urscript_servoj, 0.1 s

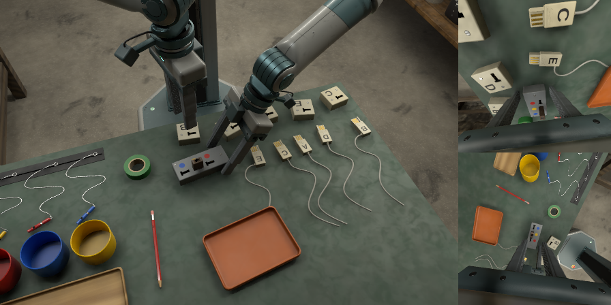R joints 110 17 -104 77 -69 86 -54, 682 -67 206, 0 0 -100, -93 -36 0, 37. L joints 96 26 -114 94 -78 39 -15, 662 3 19, 12 -48 -87, 97 25 0, 78. Torso joints 644. Camera 1198 -74 770, -58 11 -81, 19 98 -1
servoj([1.9230, 0.2918, -1.8234, 1.3369, -1.2113, 1.5096, -0.9500]) # right
rq_move(181) # right
servoj([1.6791, 0.4526, -1.9935, 1.6366, -1.3584, 0.6789, -0.2547]) # left
rq_move(100) # left
set_torso([0.644])

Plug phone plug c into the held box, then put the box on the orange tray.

servoj([1.6784, 0.4516, -1.9925, 1.6353, -1.3567, 0.6798, -0.2556]) # left
rq_move(180) # left
